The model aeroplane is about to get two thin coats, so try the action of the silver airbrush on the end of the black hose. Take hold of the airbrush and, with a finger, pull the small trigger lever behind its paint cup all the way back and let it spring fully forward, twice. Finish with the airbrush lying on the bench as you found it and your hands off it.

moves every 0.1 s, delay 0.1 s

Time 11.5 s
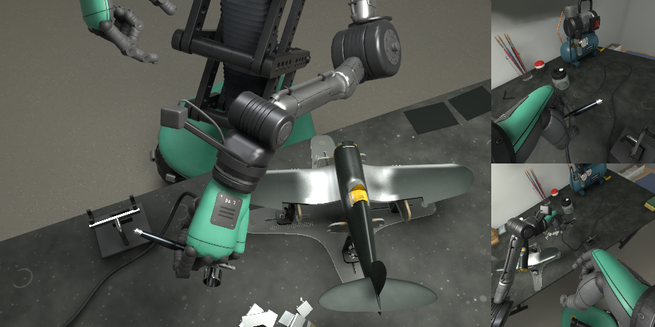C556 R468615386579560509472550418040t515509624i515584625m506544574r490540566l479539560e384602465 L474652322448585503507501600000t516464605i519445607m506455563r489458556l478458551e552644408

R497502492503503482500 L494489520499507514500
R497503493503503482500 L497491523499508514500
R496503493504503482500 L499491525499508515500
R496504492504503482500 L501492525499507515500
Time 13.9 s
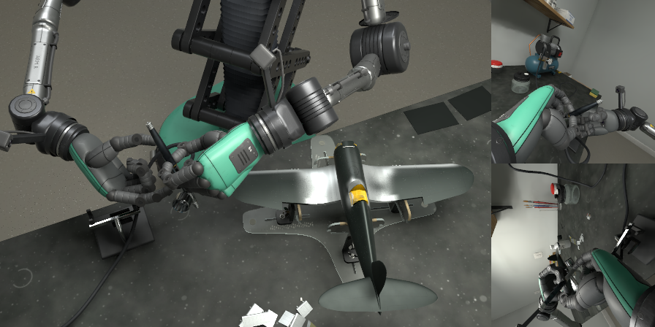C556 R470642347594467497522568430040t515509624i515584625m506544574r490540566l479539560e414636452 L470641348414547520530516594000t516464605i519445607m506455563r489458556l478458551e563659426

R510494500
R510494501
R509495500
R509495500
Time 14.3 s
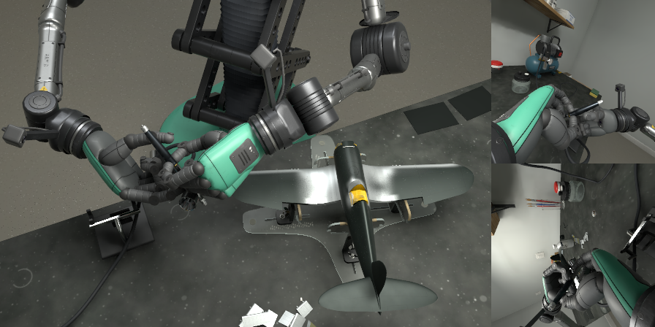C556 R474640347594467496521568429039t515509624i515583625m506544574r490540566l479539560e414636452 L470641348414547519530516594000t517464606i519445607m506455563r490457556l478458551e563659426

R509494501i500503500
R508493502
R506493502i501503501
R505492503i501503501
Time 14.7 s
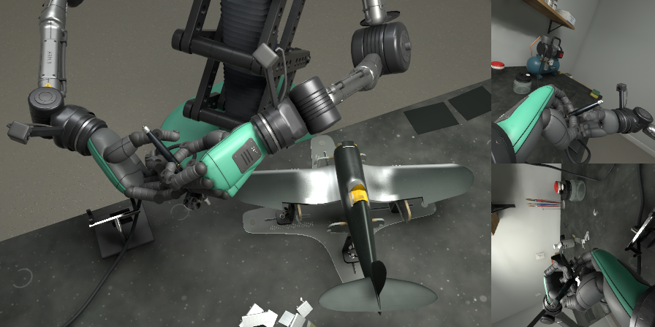C556 R475639347595468495520568429040t515509624i514584625m506544574r490540566l479539560e413636452 L471641348414547519529517594000t517464606i519445606m506455563r490457555l478458551e563659426

R504491503
R503491503
R502490503
R501489504i502496500
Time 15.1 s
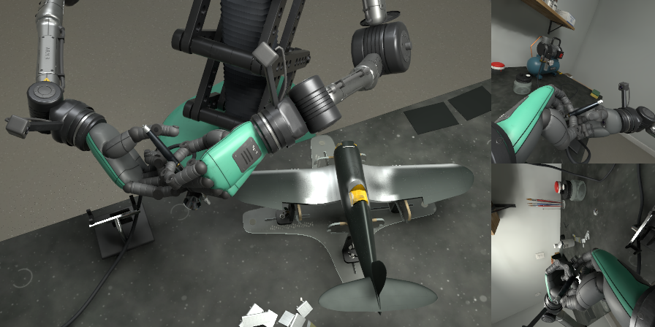C556 R475637348595468495520568430042t515509624i514589625m506544574r490540566l479539560e412636453 L471640348414547519529517594000t517464606i519445606m506455563r490457555l478458551e563659426

R500488504i503494501
R498488504i504490501
R498488504i504487501
R498488503i505483501
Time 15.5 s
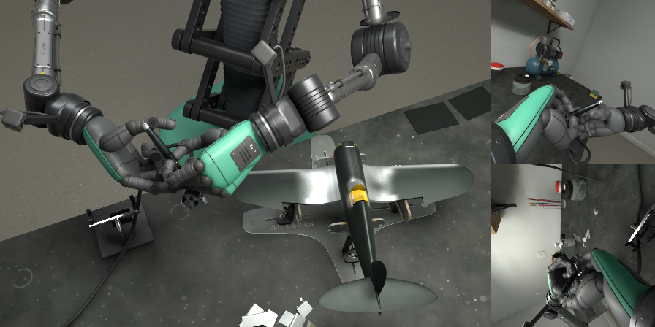C556 R474635349595468496520569430046t515509624i513597624m506544574r490540566l479539560e409636454 L470640348414547519530517594000t517464606i519446606m506455563r489457555l478458551e563659426

R498490502i505479502 Lt504480487i504518489
Ri505475502
R501494501i505472501
Ri505470500
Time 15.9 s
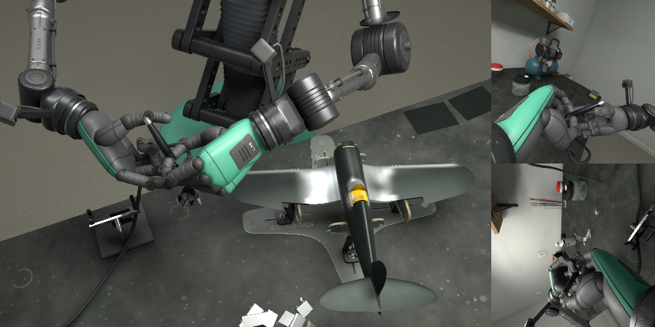C556 R473633350595468496520569430046t515509624i513597624m506544574r490540566l479539560e408635454 L470639349414547519530518594000t517465606i519446606m506455563r489457555l478458551e563659426

Ri505469500
Ri505468499
Rt501511500i503477501m500500499r500500499l500500499
Rt502525497i502469499m500500497r500500497l500500497 Lt504478486i504516489
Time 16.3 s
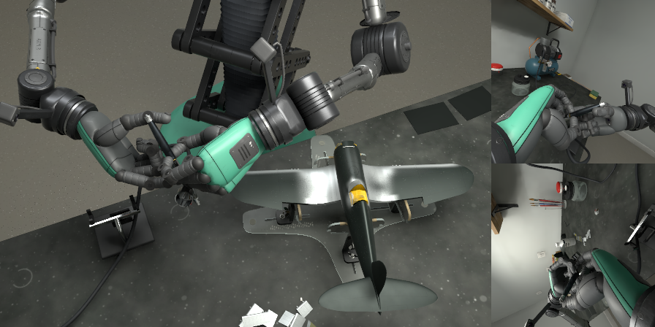C556 R473633350595468496520569430044t515509624i515593625m506544574r490540566l479539560e409636454 L470639349414547519530518594000t518465607i519446606m506455563r490457555l478458551e563659426

Rt503536492i503459495l501500497
R501493502t502524494i503462496m500500497r500500497
R500491503t502505499i503472499m500500497r500500497l501501498
Rt502491502i503481500m500500497l501501498 Lt501479486i504518488
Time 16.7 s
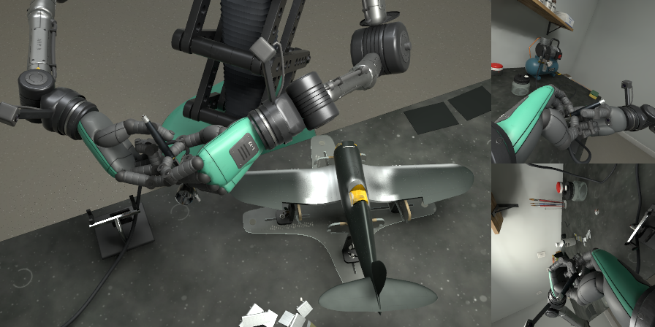C556 R473633350595468496520568430017t514535621i513590625m506544571r490540563l479539557e408636455 L470639349414547519530517594000t520465607i519446607m506455563r490457555l478458551e563659426

R500492502t502486503i503486501m500500497r500500497l500500498
Rt502485503i503489501m500500497r500500497l500500498
Rt501488502i503490502m500500497l500500498
Rt500491501i503489502r500501498l500501498
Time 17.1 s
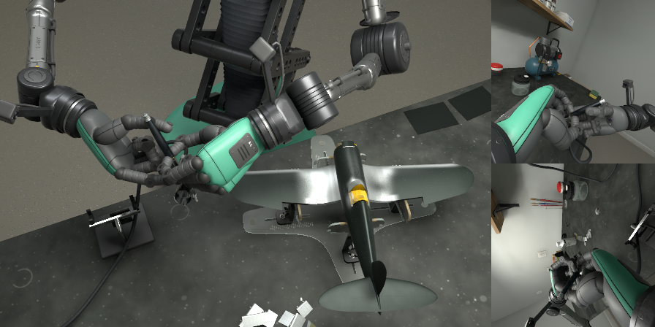C556 R472632350595468496521568430034t515521624i512596624m506544567r490540559l479540554e408636455 L470639349414547519530517594000t520465607i519446606m506455563r490457556l478458551e563659426

Rt500493500i503490502r500502500l500501500
R501495501t500497500i503487502m500500502r500501501l500500501
R501495502t501505499i504480502l500500502
Rt501518498i504467501
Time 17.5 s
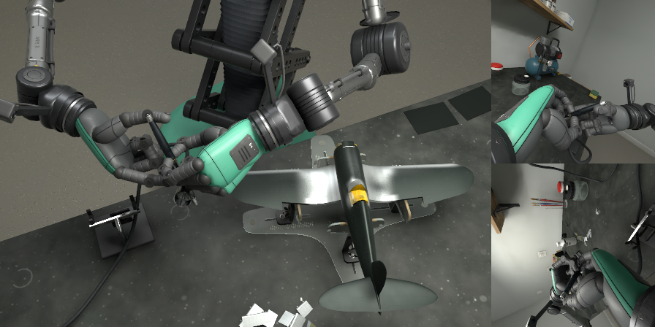C556 R472632350594467496521568430044t515513624i511600623m506544566r490541559l479540553e408635455 L470640349414547519530517594000t519465607i519446606m506455563r490457556l478458551e563659426

Rt502531493i506453497m500500499r499501499l500501500
R501495501t503529492i507451495m500501498r499501498l500501498 L500507500501500500500
Rt503513496i506461497m500500497
Rt502496501i504473499m500500497r500501498l500501498 L502509498
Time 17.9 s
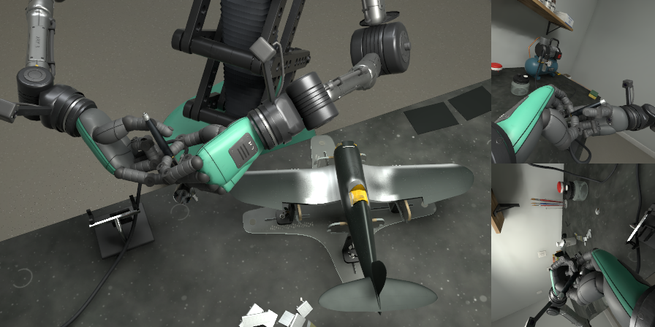C556 R473632351595468496520568430016t514537620i513591625m506544566r490542558l478541553e408636455 L470639349413546519530518594000t520465606i519446607m506455563r490457555l478458551e563659426

R500494501t502485504i503483501m500500497r500501498l500501498
R501498498499500500500t501483504i502488501m500501498
R503504494t501484502i502490501
R504507494500501501500t501489501i503491501m500500501l501499501
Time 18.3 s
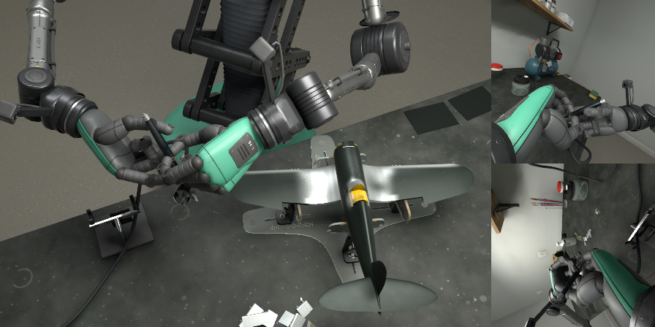C556 R473633350595468496520568430031t514522624i513592624m506545563r490543556l478542551e409635454 L470639349414547518530518594000t520465606i519446607m506455563r490457556l478458551e563659426

R504509495500502502500t501492500i502495501m500500503r500499502l501499502
R502509497500502502500t501494500i502498501m500499504r500499503l501498503
R501510497500502502500i502501501m500499504r500499504l501499503
R499511498t501498500m500499504r500499504l501499503
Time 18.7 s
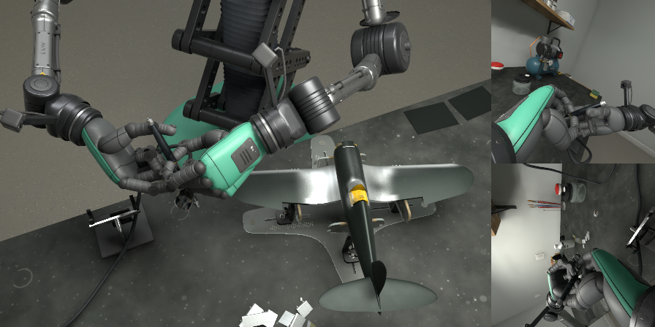C556 R474636348595470494517569430037t514512624i514584625m506544566r490542558l478541553e411636453 L471641348414547519530517594000t519465606i519446607m506455563r490457556l478458551e563659426

R496511498t501499500i501506500m500500504r500499503
R494511499r500499503l500499502
R492511499m500500503l500499502
R490511499t501499501r500500502 Lt504480487i505519485
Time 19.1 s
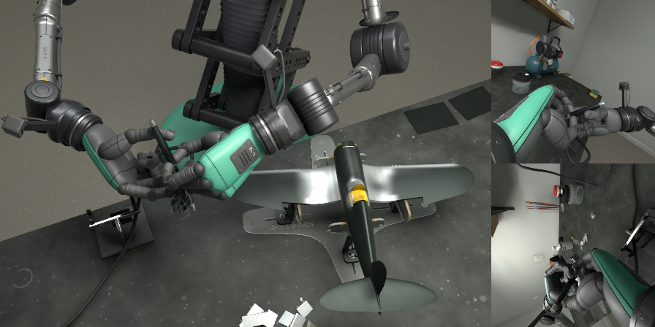C556 R473639347595470494517569429039t514510624i515584626m506544570r490541562l479540556e411636453 L470642348414547519530516594000t517464606i519445608m506455563r490457556l478458551e563659426

R489511499500500500500
R489510500500499499500m500500501l500500501
R489509500500499499500r500500501
R493506501500499499500i499500500m500500502r500500502l500500502
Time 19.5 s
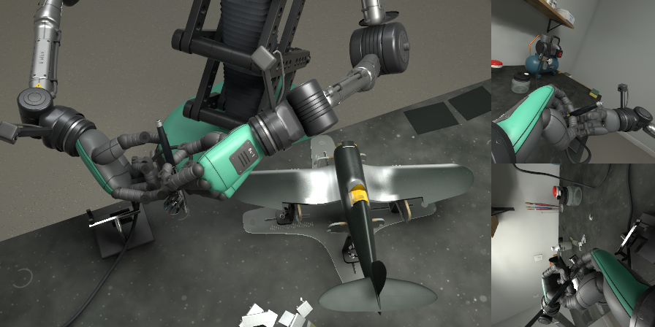C556 R469642347595469495519568429041t515509625i515587626m506543572r490541564l478539558e413637453 L470641348414546520530517594000t518464605i519445608m506455563r490457556l478458551e563659426

Ri500497500m500500502
hold
hold
R500500500
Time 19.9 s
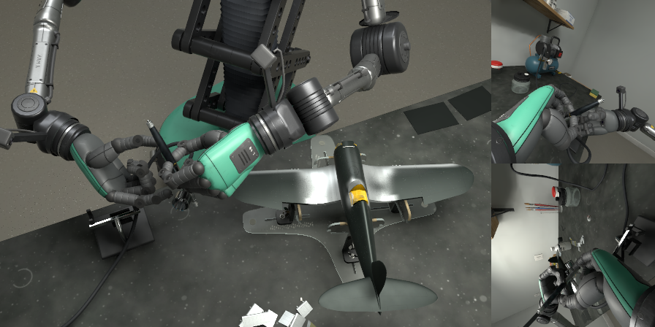C556 R468643347595468495520568429040t515509625i515585626m506543574r490541566l478539560e413637453 L470641348414547519530517594000t518464605i519445608m506455563r490457556l478458551e563659426

R500500500
hold
R500500501 Lt503481488
hold
hold
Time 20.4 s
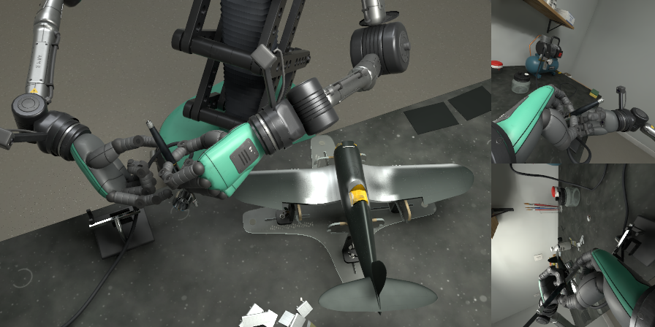C556 R468643347595468495520568429040t515509625i515585626m506543574r490541566l478539560e413637453 L470641348414547519530517594000t519464605i519445608m506455563r490457556l478458551e563659426

hold
hold
R504497500502498499500
R508494500504496499500
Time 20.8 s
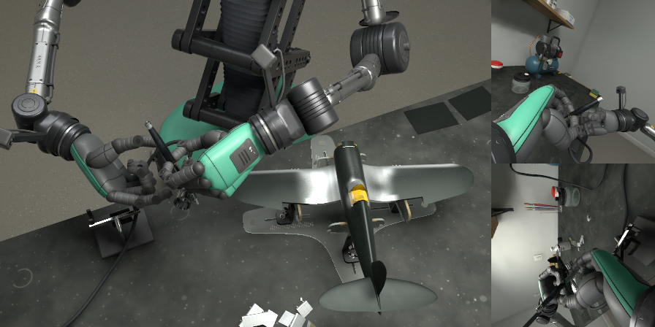C556 R468643347595468496520568430040t515509625i515585626m506543574r490541566l478539560e413637453 L470641348414547519530517594000t519464606i519445607m506455563r490457556l478458551e563659426

R510493499503497499500
R511494500
R511494500
R510494500
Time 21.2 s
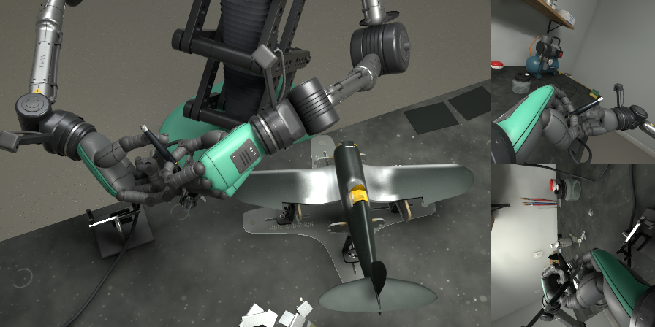C556 R472641347594467497523571433040t515509625i515585625m506543574r490541566l478539560e415635451 L471641348414547519530517594000t520464606i519446607m506455563r490457556l478458551e563659426

R511493500
R512492501i500499500
R512491502 Lt502481489
R512491502
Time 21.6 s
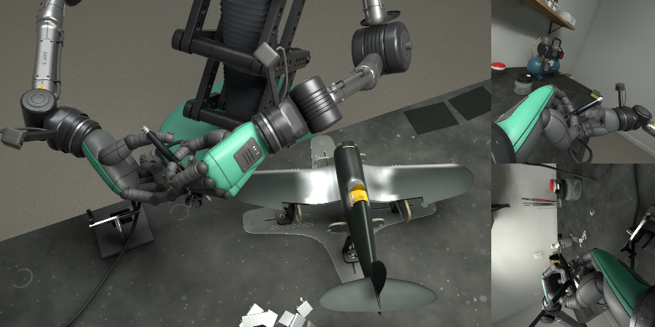C556 R474639347595468497522571433040t515509625i515583625m506543574r490541566l478539560e414635451 L471641348414547518529517594000t520464606i519446607m506455563r490457556l478458550e563659426

R507493502
R506492503i501501501
R505491503
R504491503
